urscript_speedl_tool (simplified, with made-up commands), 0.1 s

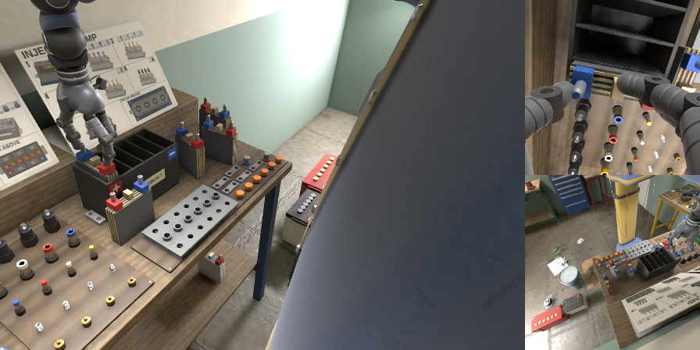R -376 532 755, 1 100 0, 91 -1 -41, 63, tips 0 -48 176, 15 13 172, -15 61 178. Base. Camera 1565, 5 61 79, 100 -9 0

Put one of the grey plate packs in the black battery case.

speedl(in_tool([-0.009, -0.005, 0.102, 0.00, 0.00, 0.00]), a=5)
rq_move(175)
set_thumb([0.000, 0.000, 0.000])
set_index([0.000, 0.000, 0.000])
set_middle([0.000, 0.000, 0.000])
set_base([0.000, 0.000, 0.00])
